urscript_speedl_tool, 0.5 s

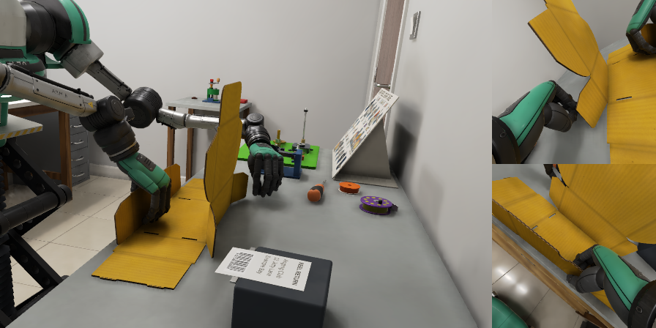R -180 327 781, -15 98 14, 99 15 0, 0, tips 18 42 123, 23 54 124, 4 53 123, -12 50 120, -28 55 109. L 52 312 931, 1 88 -48, -24 46 85, 0, tips 11 -45 119, 22 -48 125, 4 -53 126, -12 -51 121, -27 -53 110. Base. Camera 344, 2 26 97, 100 -8 0

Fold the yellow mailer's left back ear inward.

speedl(in_tool([0.000, 0.001, -0.001, 0.00, 0.00, 0.00]), a=5) # right
rq_move(255) # right
set_thumb([0.000, 0.000, 0.000]) # right
set_index([0.000, 0.000, 0.000]) # right
set_middle([0.000, 0.000, 0.000]) # right
set_ring([0.000, 0.000, 0.000]) # right
set_little([0.000, 0.000, 0.000]) # right
speedl(in_tool([0.007, 0.033, -0.008, 0.07, 0.01, -0.16]), a=5) # left
rq_move(255) # left
set_thumb([0.000, 0.000, 0.000]) # left
set_index([0.000, 0.000, 0.000]) # left
set_middle([0.000, 0.000, 0.000]) # left
set_ring([0.000, 0.000, 0.000]) # left
set_little([0.000, 0.000, 0.000]) # left
set_base([0.000, 0.000, 0.000])
